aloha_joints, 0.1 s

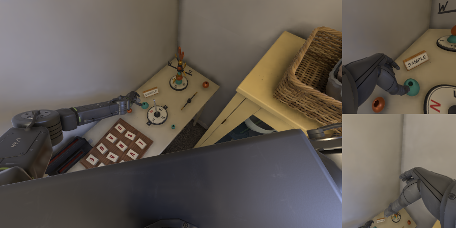R joints 12 131 39 106 -52 59 -108, 395 -190 834, 31 59 -74, 94 -30 16, 81, tips 13 -10 103, 18 89 104, 3 90 105, -11 90 102, -24 88 86. L joints 54 27 -106 67 1 -24 127, 556 95 56, 7 -43 -90, -99 -15 0, 33, tips 13 -8 104, 13 -70 105, 5 -37 62, -9 -34 55, -17 -33 50. Torso joints 883. Base. Camera 112 -12 770, 41 -8 -91, -19 -98 0
[0.936, 0.471, -1.845, 1.175, 0.018, -0.422, 2.215, 0.40, 0.013, -0.008, 0.104, 0.013, -0.070, 0.105, 0.005, -0.037, 0.062, -0.009, -0.034, 0.055, -0.017, -0.033, 0.050, 0.216, 2.279, 0.673, 1.856, -0.905, 1.029, -1.888, 1.00, 0.013, -0.010, 0.103, 0.018, 0.089, 0.104, 0.003, 0.090, 0.105, -0.011, 0.090, 0.102, -0.024, 0.088, 0.086, 0.883, 0.000, 0.000, 0.000]

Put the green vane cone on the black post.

[0.917, 0.450, -1.846, 1.191, -0.017, -0.461, 2.246, 0.40, 0.013, -0.008, 0.104, 0.013, -0.071, 0.105, 0.005, -0.037, 0.062, -0.009, -0.034, 0.055, -0.017, -0.033, 0.050, 0.215, 2.279, 0.672, 1.857, -0.906, 1.027, -1.887, 1.00, 0.013, -0.010, 0.103, 0.018, 0.089, 0.104, 0.003, 0.090, 0.105, -0.011, 0.090, 0.102, -0.024, 0.088, 0.086, 0.883, 0.000, 0.000, 0.000]
